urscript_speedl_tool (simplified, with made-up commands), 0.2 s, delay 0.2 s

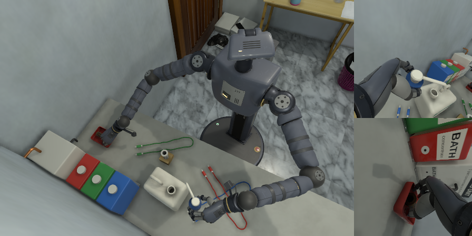R -600 1336 618, -57 75 32, -49 0 -87, 35, tips 15 12 124, 15 81 125, 6 43 72, -10 40 62, -21 39 57. L -45 1060 169, -68 61 40, 61 17 78, 46, tips 16 -15 125, 23 -76 125, 7 -77 124, -10 -43 56, -22 -42 51. Base. Camera 2147, -10 87 48, 99 11 0

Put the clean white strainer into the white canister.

right: speedl(in_tool([-0.042, -0.004, -0.146, -0.01, 0.18, 0.16]), a=5)
right: rq_move(162)
right: set_thumb([0.000, 0.000, 0.000])
right: set_index([0.000, 0.000, 0.000])
right: set_middle([0.000, 0.000, 0.000])
right: set_ring([0.000, 0.000, 0.006])
right: set_little([0.000, 0.000, 0.006])
left: speedl(in_tool([0.000, 0.000, 0.000, 0.00, 0.00, 0.00]), a=5)
left: rq_move(172)
left: set_thumb([0.000, 0.000, 0.000])
left: set_index([0.000, 0.000, 0.000])
left: set_middle([0.000, 0.000, 0.000])
left: set_ring([0.000, 0.000, 0.000])
left: set_little([0.000, 0.000, 0.000])
set_base([0.000, 0.000, 0.00])
